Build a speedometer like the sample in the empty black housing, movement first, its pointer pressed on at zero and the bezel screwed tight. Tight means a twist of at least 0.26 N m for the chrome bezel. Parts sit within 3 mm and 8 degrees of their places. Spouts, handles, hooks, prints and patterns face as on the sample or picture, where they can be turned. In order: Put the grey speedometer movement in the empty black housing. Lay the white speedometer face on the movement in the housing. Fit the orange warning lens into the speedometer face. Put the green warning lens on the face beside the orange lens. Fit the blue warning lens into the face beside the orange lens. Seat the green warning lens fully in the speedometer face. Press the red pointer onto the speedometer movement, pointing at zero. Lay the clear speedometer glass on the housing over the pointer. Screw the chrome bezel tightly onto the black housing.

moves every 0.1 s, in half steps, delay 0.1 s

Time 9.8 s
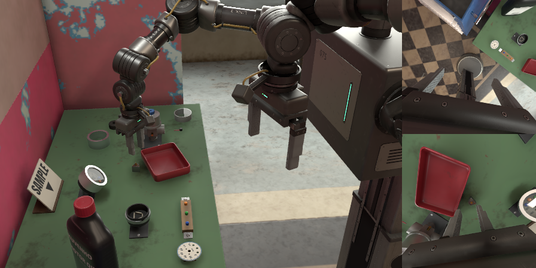C532 R446693536501600500454500411034e486593573 L532610415499600500454500589110e574530369

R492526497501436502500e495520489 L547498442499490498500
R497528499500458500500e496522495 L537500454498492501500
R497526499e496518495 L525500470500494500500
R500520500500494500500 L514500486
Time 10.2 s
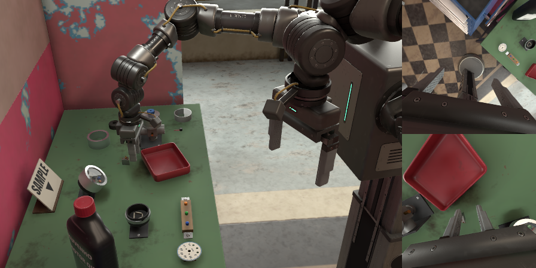C532 R445699535501600500491500400034e485598571 L541610404499600500448499585110e585534359

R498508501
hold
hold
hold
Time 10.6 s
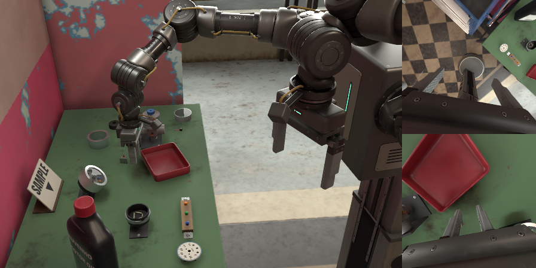C532 R445701536501600500493500400034e485599570 L542610403500600501447500585110e587535357

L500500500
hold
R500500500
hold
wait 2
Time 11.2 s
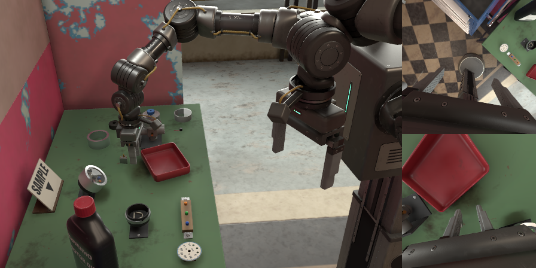C532 R445701535500600500492500400034e485599570 L541610403500600501447500585110e587535357

R489494511500502500500
R476488525500504500500
R461480542500506500500
R453480549500506500500
R457488543500506500500e497512499
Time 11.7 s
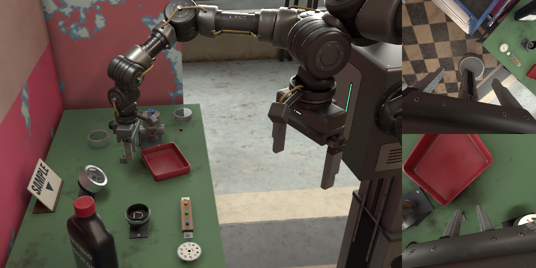C532 R440698540501600500490500400034e485599570 L542610403500600501447500585110e587535357

R470502532500504500500e497524497
R485516517e498520494
R494522507e500516494
R500518500
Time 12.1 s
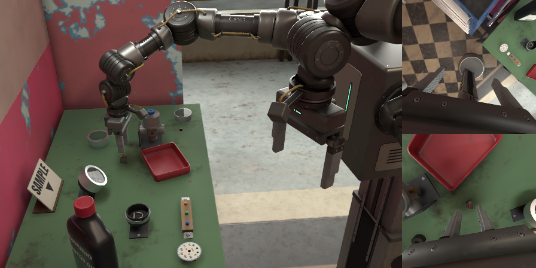C532 R434698547501600500487500401034e485601570 L541610404500600500447500585110e587535357

hold
hold
hold
hold
hold
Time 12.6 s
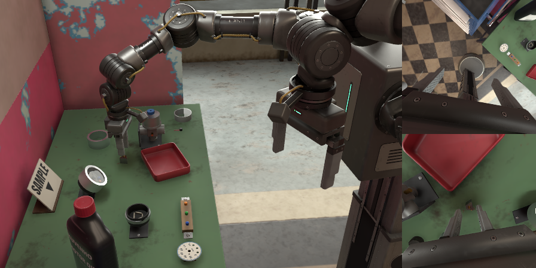C532 R434700547501600500487500401034e484603569 L542610404500600501447500585110e587535357

hold
R500512500
R498526501
R500536500
R500536500
R500530500
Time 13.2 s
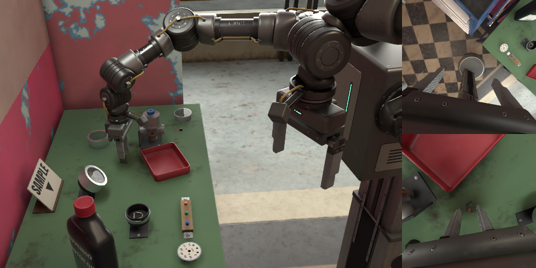C532 R433705547501600500487500401034e484607567 L542610403500600501447500585110e587535357

R500520500
hold
R502504499
hold
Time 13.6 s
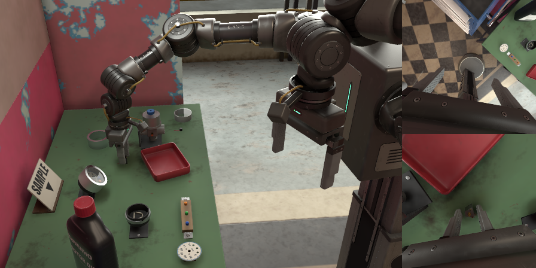C532 R433709547501600500487500401034e484609567 L541610403500600501447500585110e587535357

R500500500500500500480
hold
hold
hold
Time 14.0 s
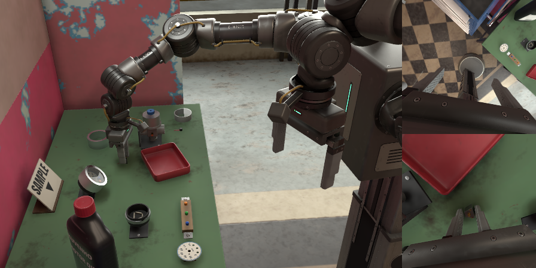C532 R433709547501600500487500401018e484610566 L541610403500600501447500585110e587535357

hold
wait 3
R500488500
R501476497500502500500
R504466488500506500500
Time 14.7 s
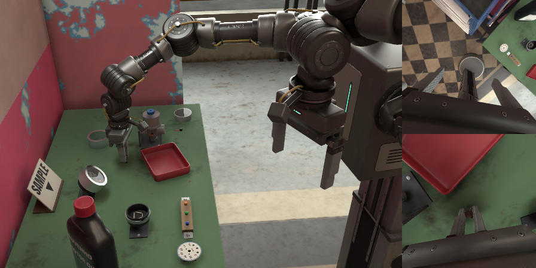C532 R433707547501600500487500401017e484608567 L541610403500600501447500585110e587535357

R508466473500514500500
R517470446500528500500
R524478421500542500500
R528480400500552500500
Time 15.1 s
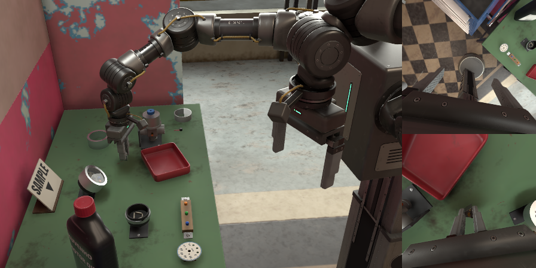C532 R436701537500600500469500405017e484605566 L542610404500600500447500585110e587535357

R531480390500558500500
R534478382500562500500
R536478382500562500500e493490430
R533478385500562500500e496484422
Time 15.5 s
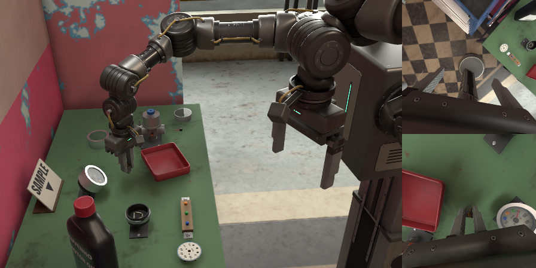C532 R443697514500600500433500426017e482605554 L541610403500600500447500585110e587535357

R533478385499562498500e497480415
R534478382499562498500e501486413
R533478385500560500500e508484410 Le499502503
R531480396500556500500e513492415
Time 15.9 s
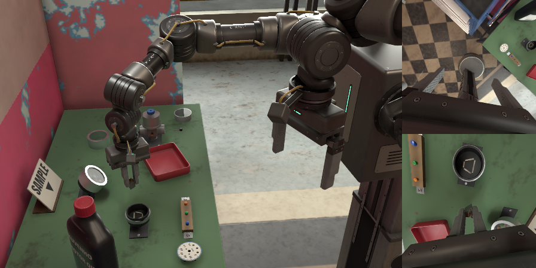C532 R450693490500600500408500461017e483602537 L542610403500600501447500585110e588536358

R525480410498550501500e513488426
R521498431500540500500e515500436
R515506446500528500500e515502446
R509520470500516500500
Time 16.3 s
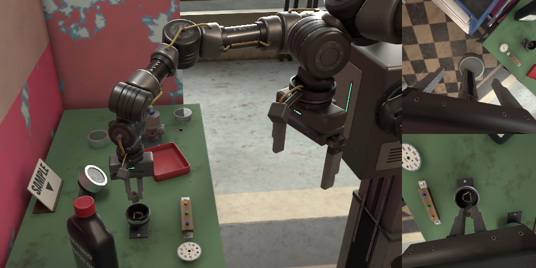C532 R454691476500600500401500487017e485600525 L542610403500600501447500585110e586534357

R502518488
R500516500
hold
hold
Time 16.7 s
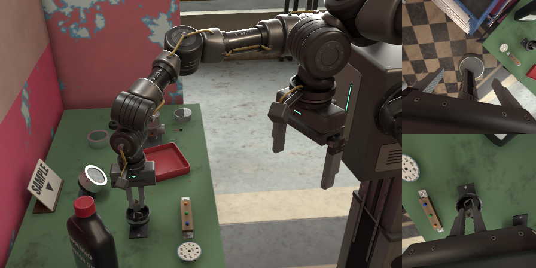C532 R454694473500600500400500491017e487603521 L541610404500600501447500585110e587535357

R500500500500502500500
hold
hold
hold
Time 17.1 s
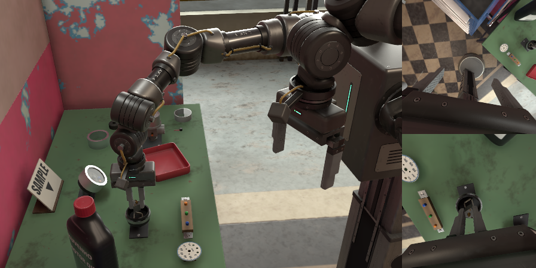C532 R454694473500600500400500492017e487603521 L542610403500600501447500585110e587535357

hold
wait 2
R500512500
R500524500
R502530499
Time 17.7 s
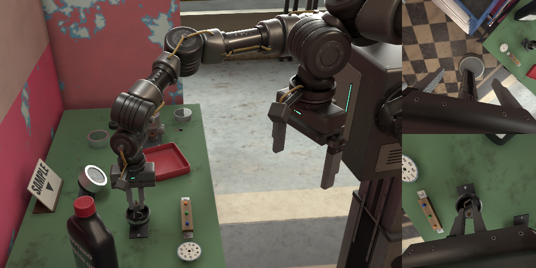C532 R455697473500600500400500492017e487605520 L542610403500600501447499585110e587535357

R500526500
R500522500
R500514500
R502508499
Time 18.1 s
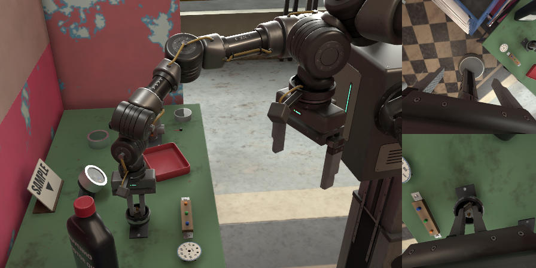C532 R454701473500600500400500492017e487608519 L541610403500600501447500585110e587535357

hold
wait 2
R500500500500500500507
hold
hold
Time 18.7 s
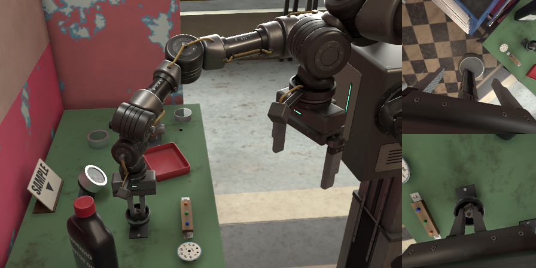C532 R455702473500600500400500492017e487608519 L542610403500600501447500585110e587535357

hold
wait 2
R501484502
R501468502
R500454500
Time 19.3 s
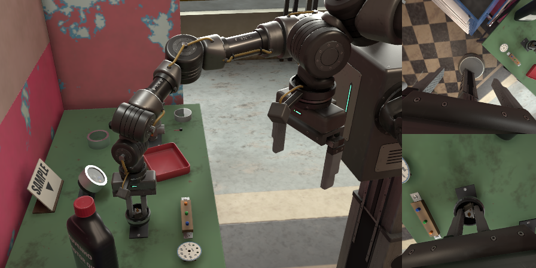C532 R455701473500600500400500492024e487608519 L541610403500600501447500585110e587535357

R502452499500500500540
R511466491500500500540
R527482480500498500540
R550500460500498500536
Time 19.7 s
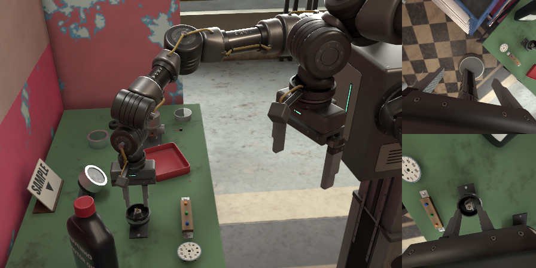C532 R455692472499600500400499492043e487602521 L542610403500600501447500585110e587535357

R570506443e509488468
R586510430e516492455
R593508427500498500500e523498450
R599516425
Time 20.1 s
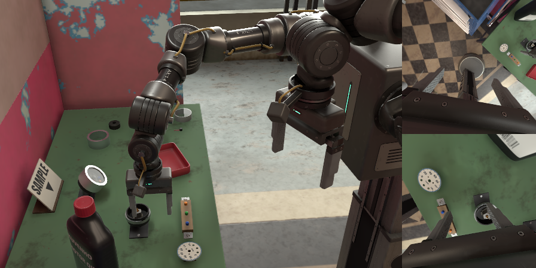C532 R470693460499600500400499491079e490601513 L541610403500600501447500585110e587535357

R590524430499498498500
R573536442
R553538456
R531538476
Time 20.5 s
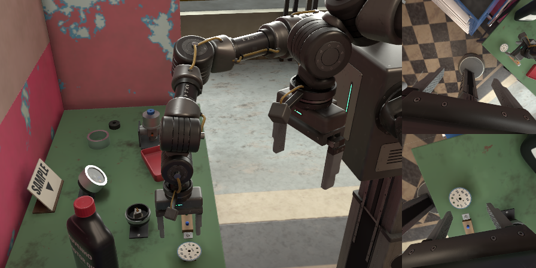C532 R486697448500600500400500490079e494605504 L542610403500600501447499585110e587535357

R513530490
R504518498500498500500
hold
hold
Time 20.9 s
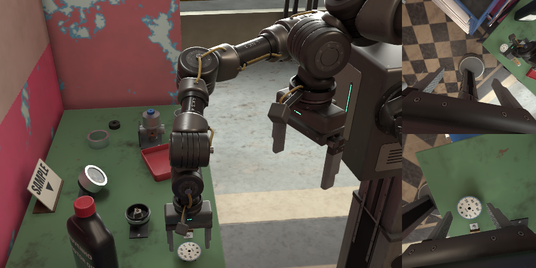C532 R490704445500600500401500490079e496610500 L541610403500600501447500585110e587535357

hold
hold
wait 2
R499508503
R498518501
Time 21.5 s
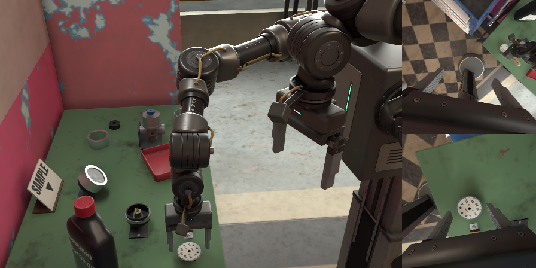C532 R490704445500600500401500489079e496610500 L542610403500600501447500585110e587535357

R500522500
R500516500
R500508500
hold
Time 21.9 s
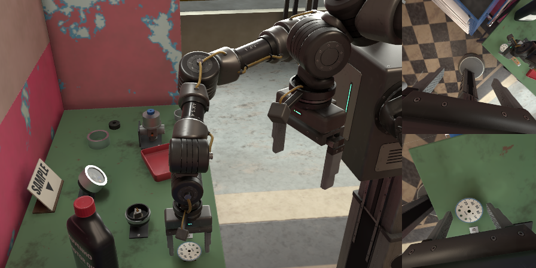C532 R490708445500600500401500489079e497612500 L542610403500600501447500585110e587535357

hold
R500500500500500500480
hold
hold
hold
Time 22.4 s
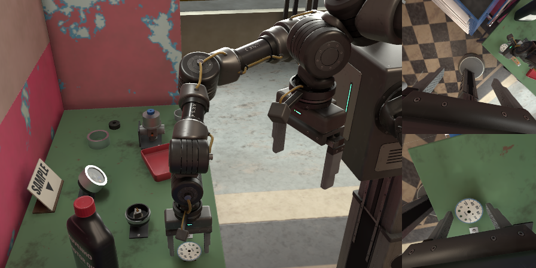C532 R490708445500600500401500489062e497613500 L542610403500600501447500585110e587535357

hold
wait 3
R500486500
R497472503500502500500
R487458510500504500500
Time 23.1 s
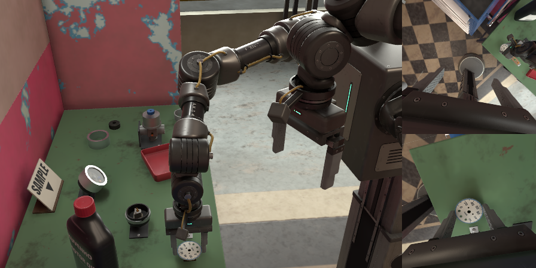C532 R490705445500600500401500490061e496611500 L541610403500600501447500585110e587535357

R474450521500508500500
R451442539500516500500e476456540
R429444558500522500500e474446552
R412460571500526500500e472452557
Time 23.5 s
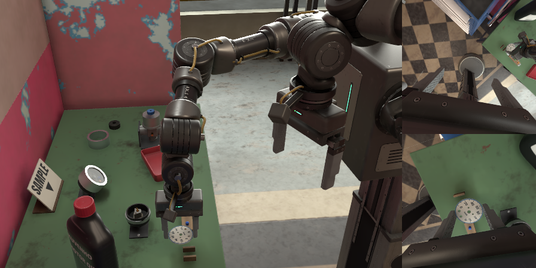C532 R483696450500600500400500498061e493605505 L542610403500600501447499585110e587535357

R406478576500526500500e475470556
R406488576500526500500
R413490568500522500500
R429494558500518500500
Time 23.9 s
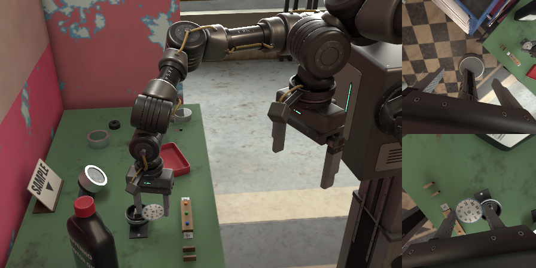C532 R462691467500600499402500517061e488599518 L541610404500600501447500585110e587535357

R448502543500514500500
R471514525
R489522509501504502500
R498518501
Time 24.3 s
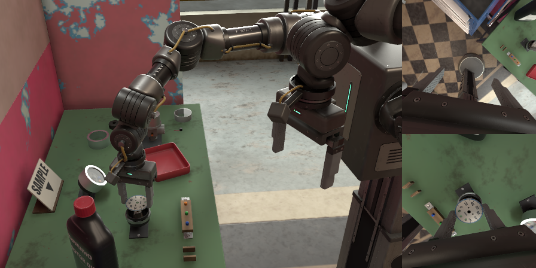C532 R455693473500600499403500524061e487601521 L542610404500600501447500585110e587535357

hold
hold
hold
hold
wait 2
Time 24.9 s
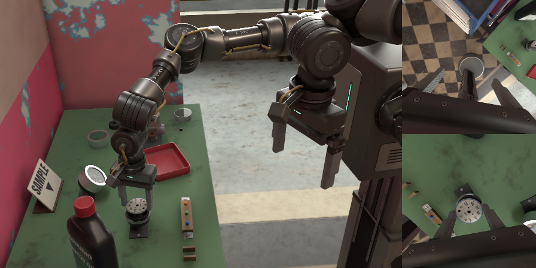C532 R455694473499600500403499524061e487602520 L542610403500600501447500585110e587535357

R498506501
R498514501
R499518503
R501518502
R500516500
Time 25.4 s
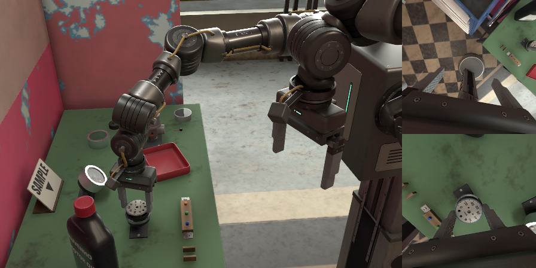C532 R454697473499600500403500524061e487604520 L542610403500600501447500585110e587535357

R500514500
hold
hold
hold
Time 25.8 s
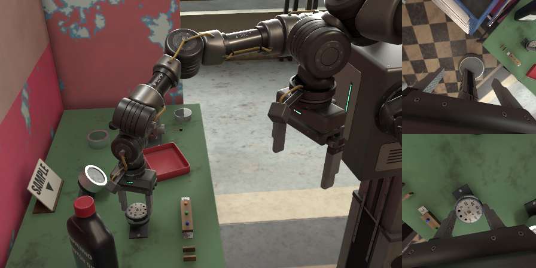C532 R454698473499600500403500524061e487605520 L542610403500600501447499585110e587535357

hold
R500500500
hold
hold
hold
R500500500500500500509
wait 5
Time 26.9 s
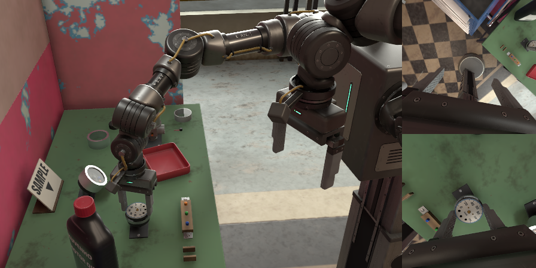C532 R454698473500600500403500524061e487605520 L542610403500600501447500585110e587535357

hold
hold
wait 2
R501490502
R501478502
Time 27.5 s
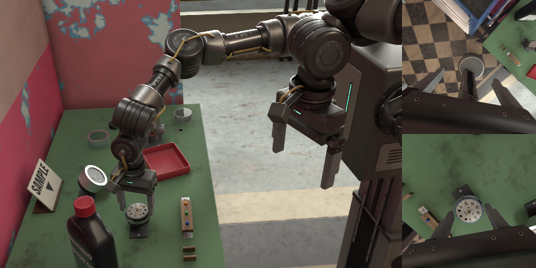C532 R454698473500600500403500524070e487605520 L542610403500600501447500585110e587535357

R506468504
R516468507500502500460
R536482520500502500460
R559498532500502500460
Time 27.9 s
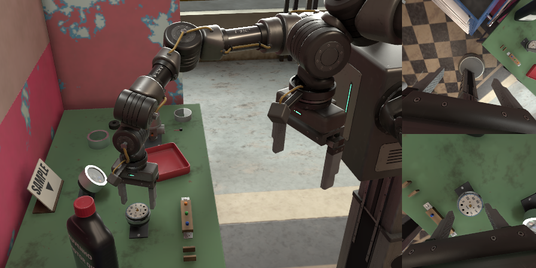C532 R458693474499600500403499525062e485600525 L542610403500600501447499585110e587535357

R579504545499502498460
R592506551499504498471e486498577
R596512554
R591522549502504499500
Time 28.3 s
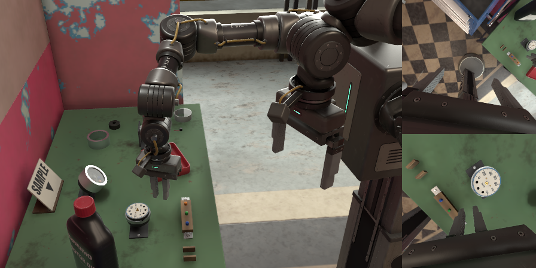C532 R473694483499600499404499527019e483600536 L541610404500600501447500585110e587535357

R572534538
R552542526
R528538515
R511530506499502498500
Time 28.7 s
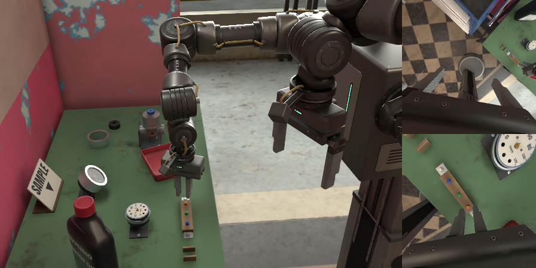C532 R486701490499600500404499528019e482607545 L542610403500600501447499585110e587535357

hold
R501506502
hold
hold
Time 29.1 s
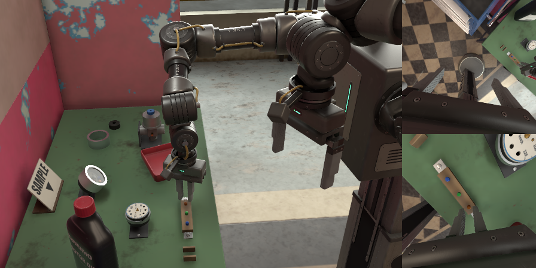C532 R486703491500600500404500529019e483608545 L542610403500600501447500585110e587535357

hold
hold
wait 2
R500512500
R499524498
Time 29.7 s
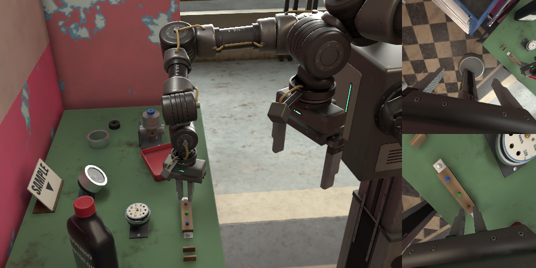C532 R486703491500600500404500529019e483608545 L542610403500600501447500585110e587535357

R499526498
R497518499
R500510500
R501504502
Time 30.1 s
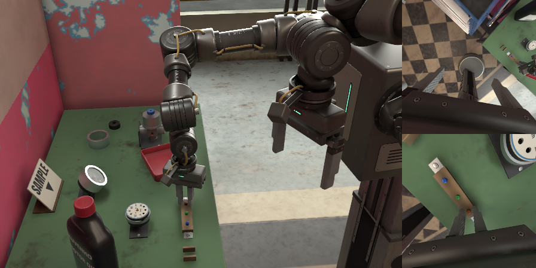C532 R486708490500600500404500529019e483612545 L541610403500600501447500585110e587535357

hold
R500500500500500500489
hold
hold
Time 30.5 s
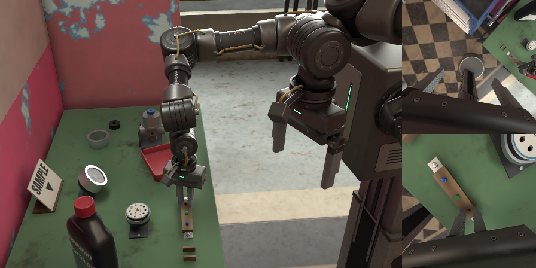C532 R486708490500600500404500529010e483612545 L542610403500600501447500585110e587535357

hold
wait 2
R500486500
R497474499
R485462491
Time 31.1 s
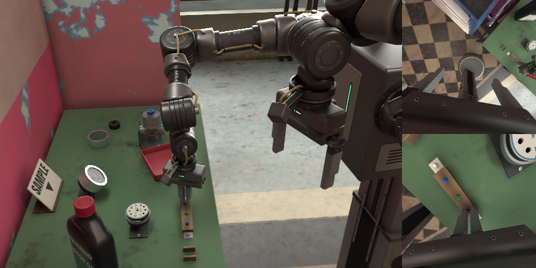C532 R486706490500600500404500529008e483610545 L541610403500600501447500585110e587535357

R471458482500498500500e498464484
R444454465500496500500e501458465 Le498498501
R423454449500496500500
R414454444500496500500
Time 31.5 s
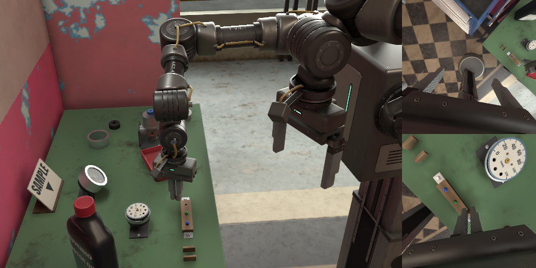C532 R476697484500600499404500527008e483603539 L542610404500600500447500585110e587535357

R418460447500496500500
R432472456501496502500
R450488467
R471506482
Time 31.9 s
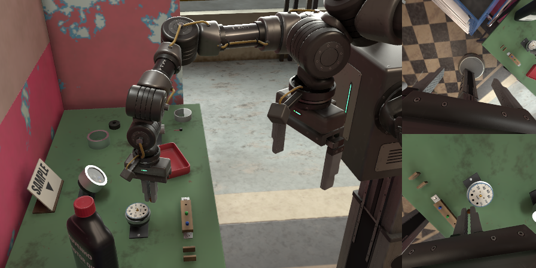C532 R463691475500600500403500525008e484600529 L541610403500600501447500585110e587535357

R486518493
R497518499
hold
hold
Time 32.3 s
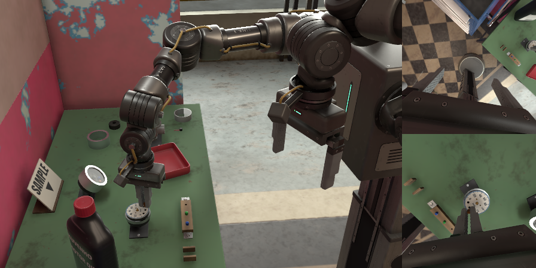C532 R460694473500600500403500525008e486602524 L541610403500600501447500585110e587535357

hold
R500500500
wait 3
R499506503
R499510503
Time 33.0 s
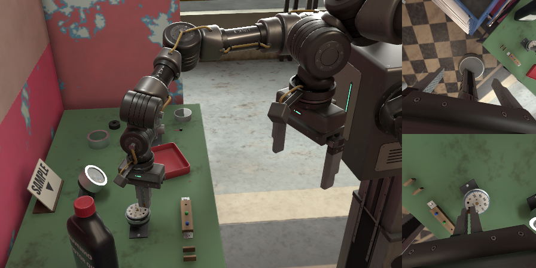C532 R460694473499600500403500525008e486602524 L541610403500600501447500585110e587535357

R499514503
R498514501
R500514500
R500510500
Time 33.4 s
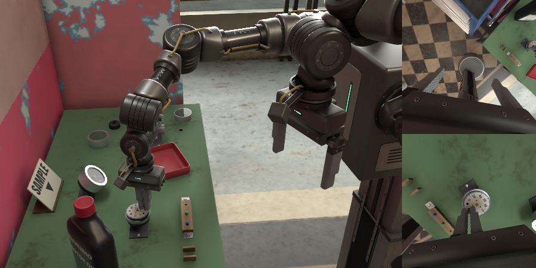C532 R460697474500600500403500525008e486604524 L542610403500600501447500585110e587535357

R500506500
hold
hold
R500500500500500500505
